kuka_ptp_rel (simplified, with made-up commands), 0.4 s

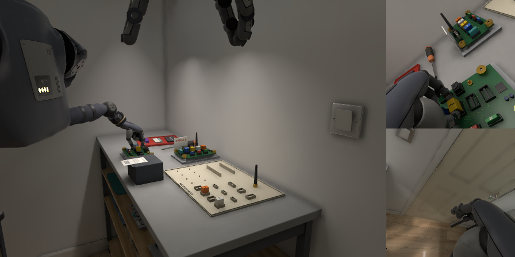R joints 118 73 -77 131 91 -95 58, 399 -270 454, 0 0 -100, 100 0 0, 96, tips 15 -12 123, 21 106 124, 4 106 125, -13 107 122, -28 104 102. L joints -42 28 63 94 69 -57 -31, 193 669 55, 6 2 -100, -92 -40 -6, 7, tips 16 -35 123, 15 -70 126, 7 -45 63, -10 -43 56, -22 -42 51. Torso joints 820. Base. Camera 390 -573 414, 6 97 -21, 100 -6 0

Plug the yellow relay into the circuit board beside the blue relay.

R: PTP_REL {A1 0.04, A2 0.21, A3 0.06, A4 0.09, A5 0.09, A6 0.00, A7 -0.09}
L: PTP_REL {A1 -0.09, A2 -0.05, A3 0.10, A4 0.22, A5 -0.01, A6 -0.05, A7 0.11}
L: GRIP(18.8)
L: SET_thumb({thumb_x -0.2, thumb_y 11.9, thumb_z 1.5})
L: SET_index({index_x 0.4, index_y -3.6, index_z 0.1})
L: SET_middle({middle_x 0.0, middle_y 1.0, middle_z 5.5})
L: SET_ring({ring_x 0.1, ring_y 0.7, ring_z 3.5})
L: SET_little({little_x -0.3, little_y 1.5, little_z 3.6})
